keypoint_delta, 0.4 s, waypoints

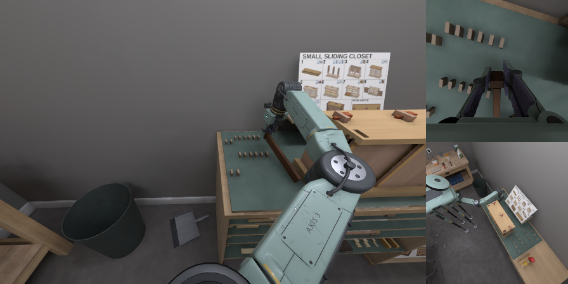R 274 412 615, -7 97 24, 96 0 28, 23. Base. Camera 511, 0 60 80, 100 0 0

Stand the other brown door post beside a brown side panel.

R531420398494451596451452584 B500500500
